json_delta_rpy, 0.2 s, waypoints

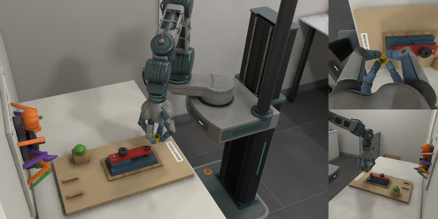R 408 185 111, 0 1 -100, 68 -74 -1, 24, tips 0 -21 157, 21 0 157, 0 22 157, -21 0 157. Base. Camera 783 1047 939, -34 -72 -60, -92 40 3

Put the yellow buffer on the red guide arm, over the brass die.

{"arm": {"position": {"x": 28.9, "y": 4.5, "z": 7.2}, "rotation": {"roll": -0.3, "pitch": -0.1, "yaw": 0.0}, "grip": 0.06, "thumb": {"thumb_x": 0.0, "thumb_y": 8.8, "thumb_z": -4.0}, "index": {"index_x": -14.8, "index_y": 0.0, "index_z": -7.2}, "middle": {"middle_x": 0.0, "middle_y": -13.5, "middle_z": -6.7}, "ring": {"ring_x": 14.8, "ring_y": 0.0, "ring_z": -7.2}}}
